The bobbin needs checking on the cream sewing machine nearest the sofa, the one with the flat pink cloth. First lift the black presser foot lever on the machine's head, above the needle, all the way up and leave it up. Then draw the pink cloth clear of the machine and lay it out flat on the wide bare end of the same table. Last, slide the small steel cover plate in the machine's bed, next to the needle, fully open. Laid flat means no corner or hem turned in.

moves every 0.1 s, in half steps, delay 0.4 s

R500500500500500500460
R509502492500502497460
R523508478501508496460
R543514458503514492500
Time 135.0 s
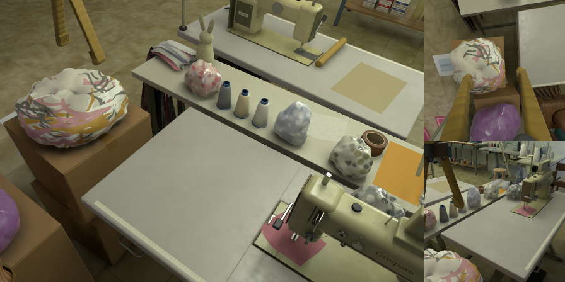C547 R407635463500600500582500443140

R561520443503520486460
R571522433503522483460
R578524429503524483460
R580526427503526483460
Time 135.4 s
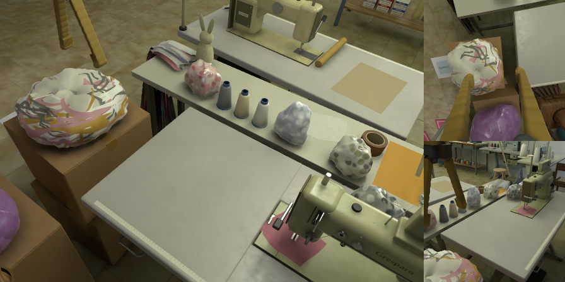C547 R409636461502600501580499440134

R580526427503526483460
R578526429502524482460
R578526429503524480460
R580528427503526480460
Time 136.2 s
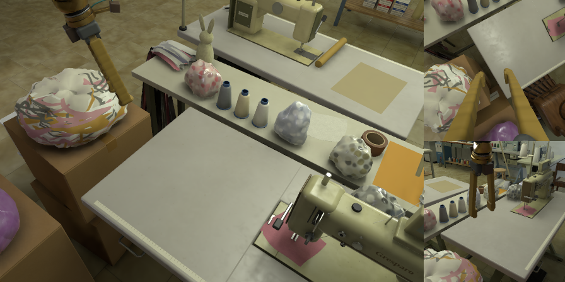C547 R443648429526596502551487415058

R580530430502524482500
R580530430503526480500
R580530430503526480500
R580530430502526482500
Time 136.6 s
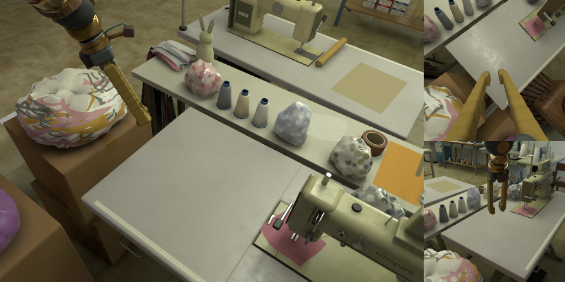C547 R461654413538592497532484407022

R580530433502526482500
R580532433502526482500
R580534433502526482500
R583534433503526480500
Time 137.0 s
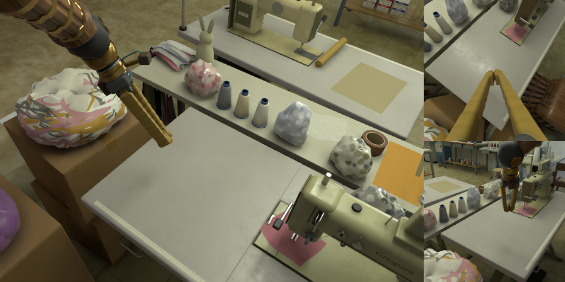C547 R478661398549587492512484402000

R581534434503524480500
R580536436502524482500
R581536437502526482500
R583538439504526482500
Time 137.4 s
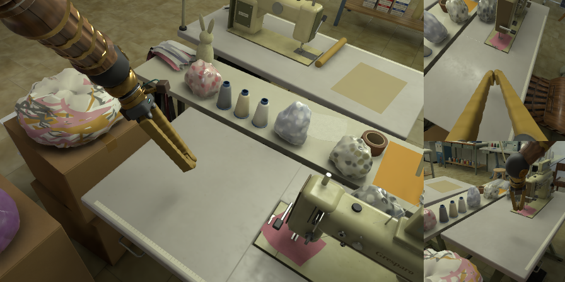C547 R495668383557581483491486401000

R583540439504526482500
R581544443502524482500
R580544450502524482500
R568540461502520484500
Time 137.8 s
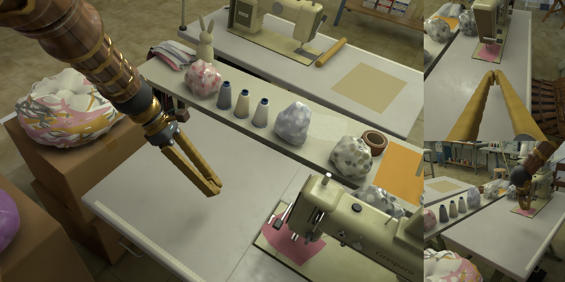C547 R513676368562574474471491405000

R550532474502512490500
R530520488500506494500
R513508496
R503502500
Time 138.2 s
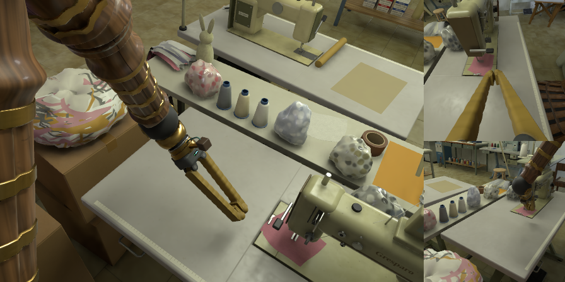C547 R530686356565567464453498412000

hold
hold
R507500496
R520500489
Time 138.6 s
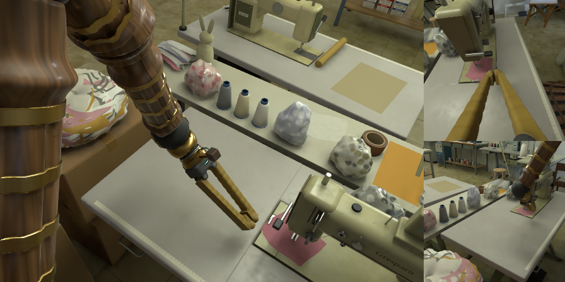C547 R536689353566565461449500414000

R536500482
R547500476
R545496475
R536492479
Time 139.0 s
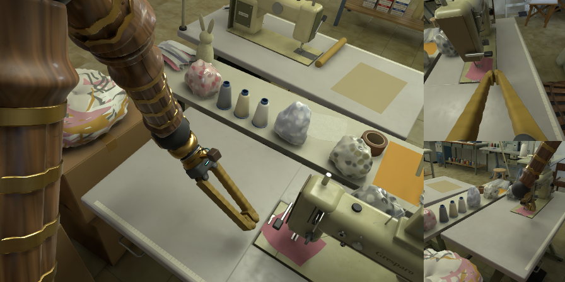C547 R536690353566564461450500414000

R523486486
R511480492
R504470496
R500460497
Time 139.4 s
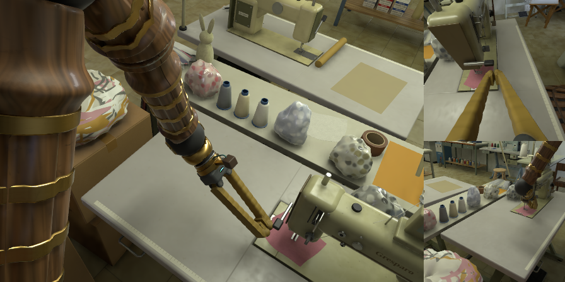C547 R546689348566565461449500414000

R501450501
R504446504
R507450507
R510458510
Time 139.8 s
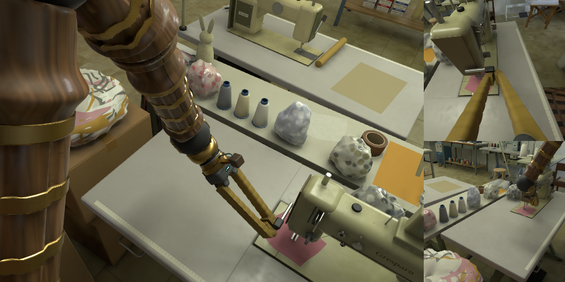C547 R548684346566565461450500414000

R510468510
R508478509
R504488504
R501492504
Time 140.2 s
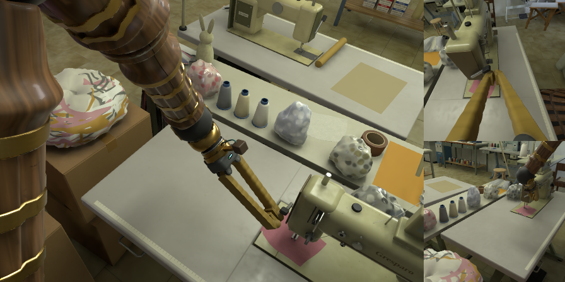C547 R549676347566565461450499413000

hold
R501494504
hold
R494498511
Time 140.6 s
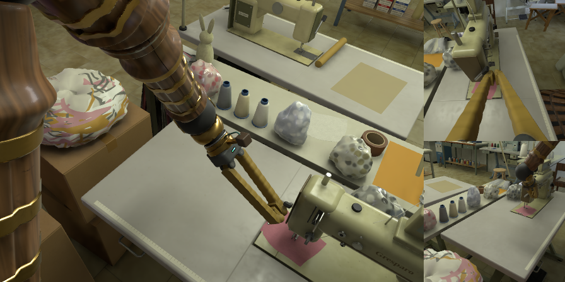C547 R550671348566565461450499414000

R483506520503500500540
R484524535507502507500
R491546545511504517500
R507562547514506523500
R525568540515506524500
R538570530517506523500
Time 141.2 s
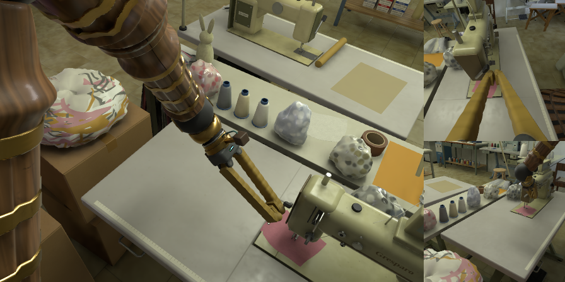C547 R548672350566565461450500414000

R542572520517504523500
R544572507515504521500
R542568500511502517500
R533558496507500510500
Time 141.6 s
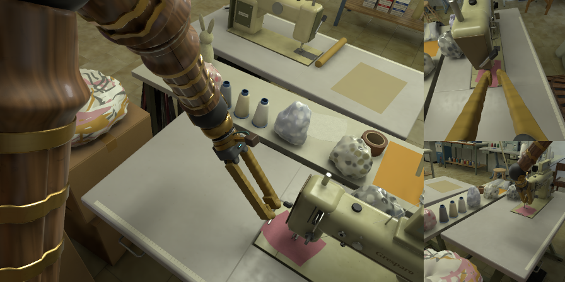C547 R550684360554577465446500416020

R520546492504500504500
R509532494503500500500
R503520497
R500512500
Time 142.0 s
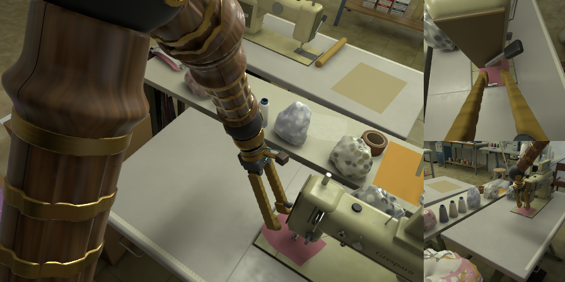C547 R559700362540587471443499418040

hold
R501508499
hold
R501508499500500500492
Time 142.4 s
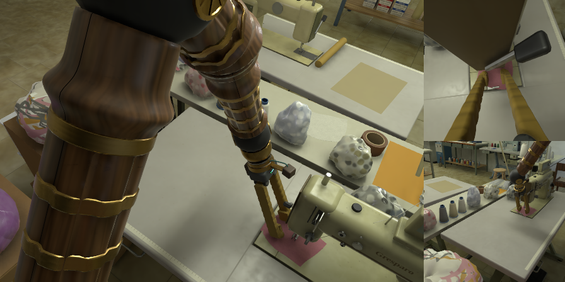C547 R562707361538588473442500418040

R500506500
R500506500500500500490
R500504500
R499504501
R497504500499500499490
R497504500499500499490
R497504500500500500490
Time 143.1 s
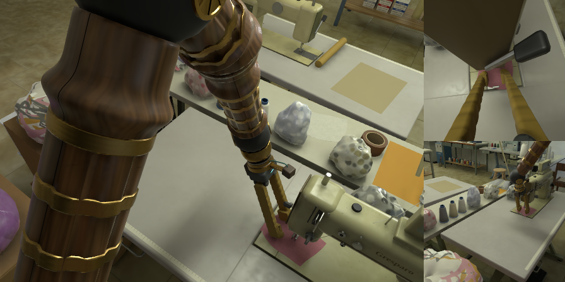C547 R562707361538588473443500418040

R499504501500500500490
R499504501500500500492
R499504501500500500494
hold
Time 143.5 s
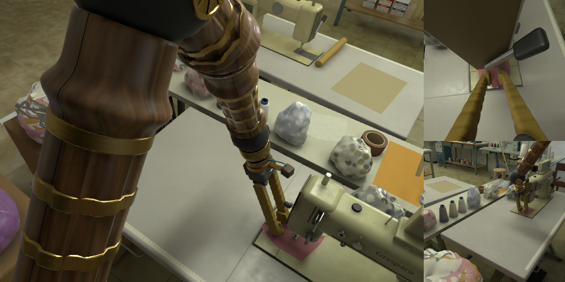C547 R562707362539588473443500418021

hold
R499504499500500500495
hold
R499500501
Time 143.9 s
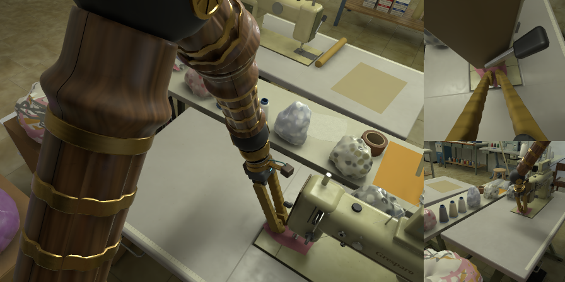C547 R561707362538588473443500418004

R500492503
R501486507
R503484511
R504488516
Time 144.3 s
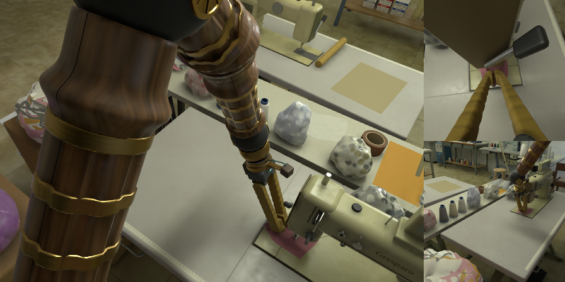C547 R561707362538588473443500418001

R506492517
R506494511
hold
hold
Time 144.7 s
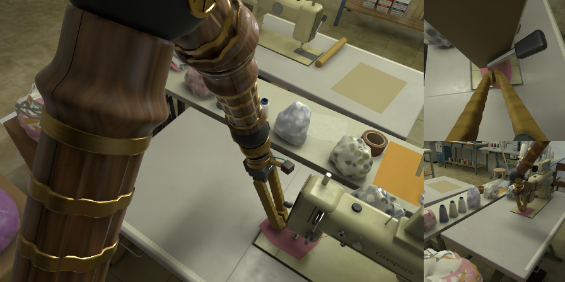C547 R561705363538588473443500418001

R500500500
hold
hold
hold
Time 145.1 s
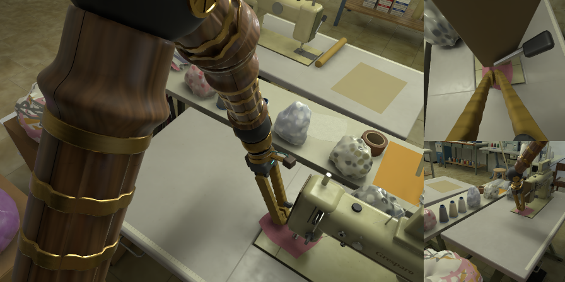C547 R562704366538588473443500418000

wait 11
R490498507
R479498515
R473498518
R473500518
R472500520
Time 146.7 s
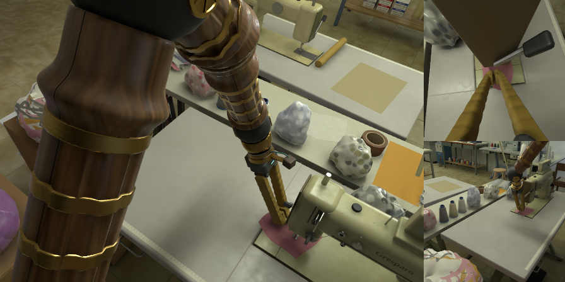C547 R562704366538588473443500418000

R469500522
R464498524
R457498528
R454500531
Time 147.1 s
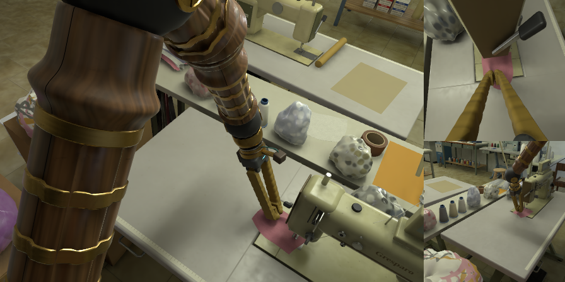C547 R556704370539588473443500418000

R453500532
R452500534
R446500536
R442500540
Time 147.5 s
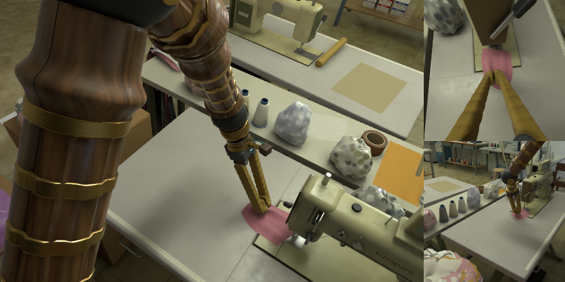C547 R548703376539588473443500418000

R437500542
R436500540
R435500542
R436502543
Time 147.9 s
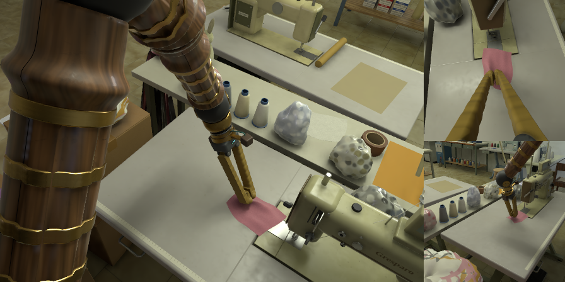C547 R537704384539588473443500418000

R436502543
R437502542
R440502539
R452502531
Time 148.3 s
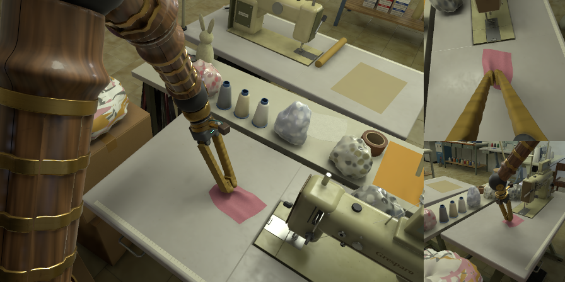C547 R523704393539588473443500418000

R466502522
R482500513
hold
hold
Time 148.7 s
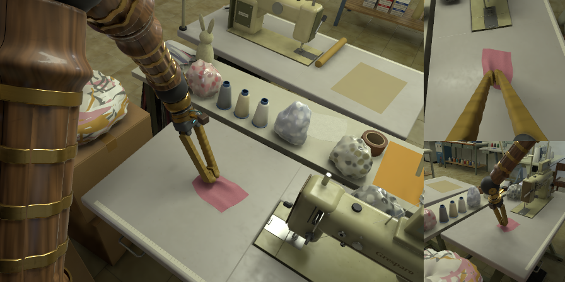C547 R509704402539588473443500418000

hold
R491502503
R483506506
R482512504
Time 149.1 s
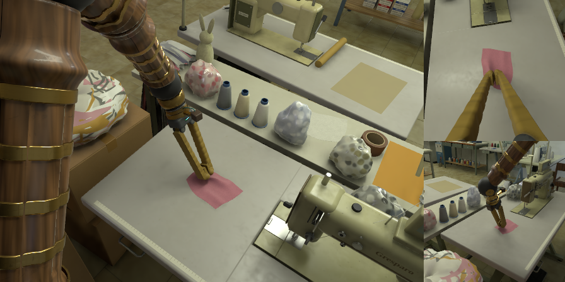C547 R506704404539588473443500418000

R484514501
R490514501
R496512501500500500529
R500508500
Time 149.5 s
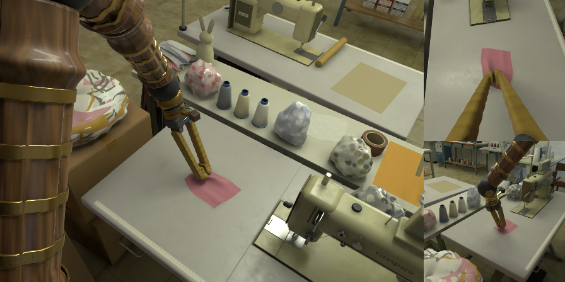C547 R504705405538588473443500418000

hold
hold
hold
hold
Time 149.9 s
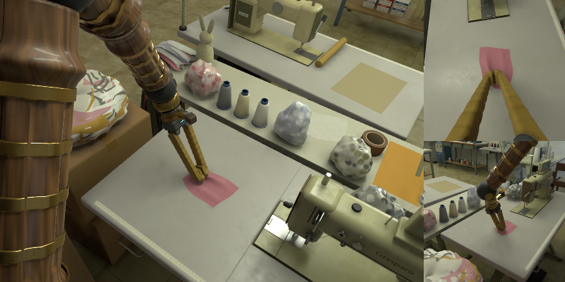C547 R502708405539588473443500418000

hold
hold
hold
hold
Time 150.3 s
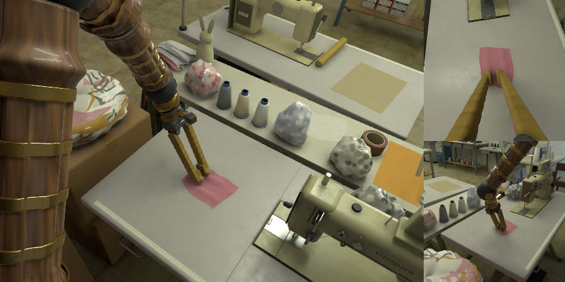C547 R502708405538588473443500418015

hold
hold
hold
R501506499
hold
R501508499
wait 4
R506488497
R511468492
R526450480
R543444466
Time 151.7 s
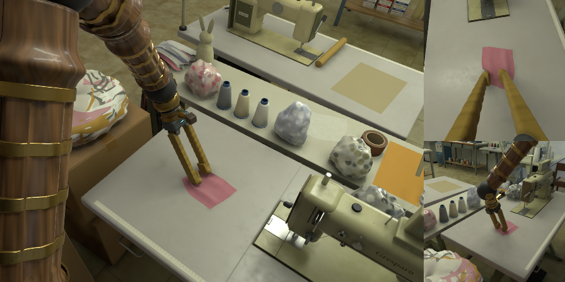C547 R502708405538588473443500418027

R560452455
R567468451
R560484455
R546496466
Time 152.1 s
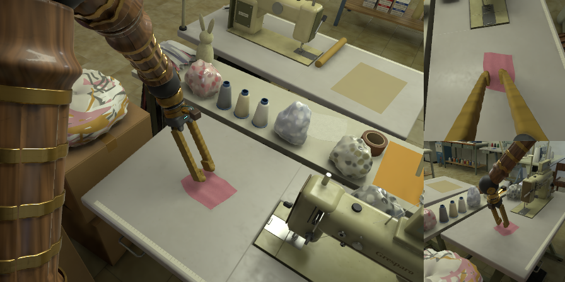C547 R506700402538588473443500418029

R527498482
hold
hold
hold
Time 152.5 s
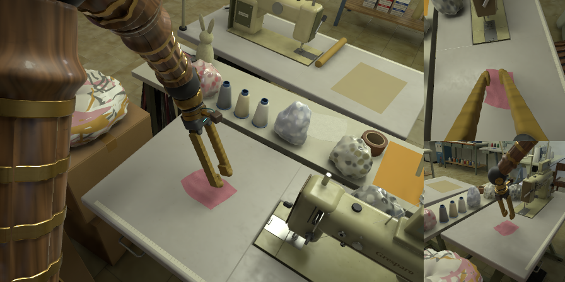C547 R519695392538589473443500418029

R517500486500500500471
R540500472
R558500460
R571502450
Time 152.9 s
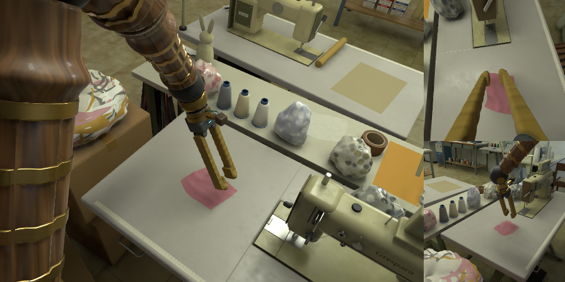C547 R521694391538588473443500418029

R577504444
R578506443
R577508444
R577512444
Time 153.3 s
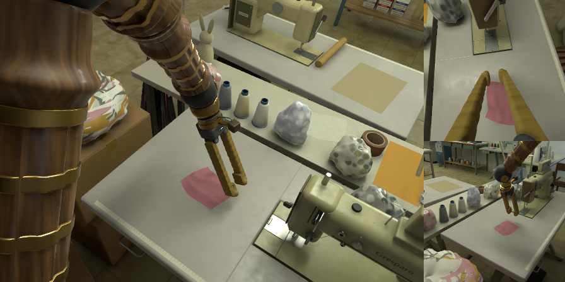C547 R531695384538589473443500418028

R573522445
R565530453
R546534466
R526534480
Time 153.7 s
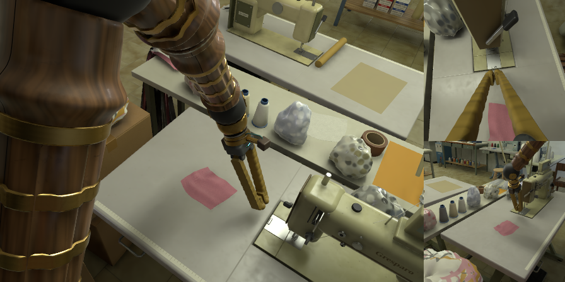C547 R548696372537589474443500418000

R511530492
R504524499
R501514499
R500504500
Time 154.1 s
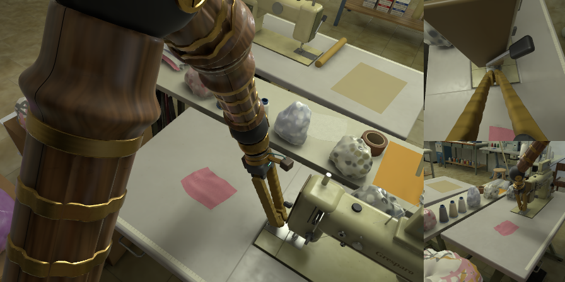C547 R560703363537589473443500418000

hold
hold
R493500504
R484500510
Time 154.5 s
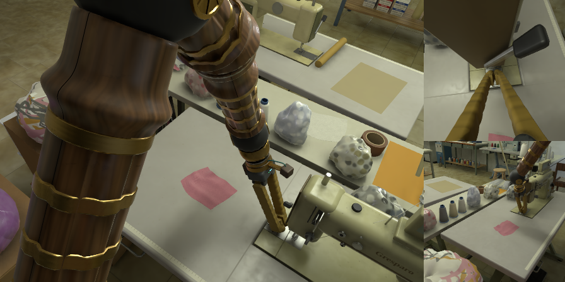C547 R561707362538588473443500418000

R476500518
R469500522
R462500527
R454500531
R452500534
